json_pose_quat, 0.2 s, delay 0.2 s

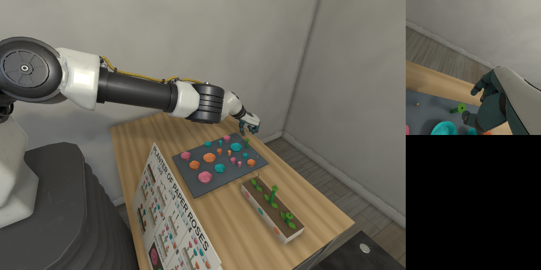R 132 -804 105, -2 -2 -100, -31 -95 2, 19, tips 15 23 124, 15 71 125, 6 43 74, -10 40 66, -21 39 59. Base. Camera -416 -290 697, 69 -34 -63, -47 -88 -5
{"arm": {"position": [0.132, -0.804, 0.105], "rotation": [0.009, 0.987, -0.159, -0.008], "gripper": 0.019, "thumb": [0.015, 0.023, 0.124], "index": [0.015, 0.071, 0.125], "middle": [0.006, 0.043, 0.074], "ring": [-0.010, 0.040, 0.066], "little": [-0.021, 0.039, 0.059]}, "base": [0.000, 0.000, 0.000]}

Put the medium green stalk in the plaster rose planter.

{"arm": {"position": [0.128, -0.800, 0.090], "rotation": [-0.001, 0.988, -0.157, 0.001], "thumb": [0.016, 0.023, 0.124], "index": [0.016, 0.070, 0.125], "middle": [0.006, 0.043, 0.075]}}
